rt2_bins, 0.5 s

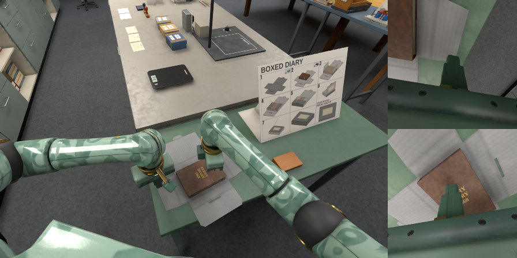R 418 44 53, 0 0 -100, -93 -36 0, 0. L 320 194 43, -1 0 -100, -68 73 1, 0. Base. Camera 113 20 610, 62 17 -77, 26 -97 0

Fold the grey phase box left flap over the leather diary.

0 149 100 128 127 128 54 254 129 126 115 128 128 128 255 128 128 128
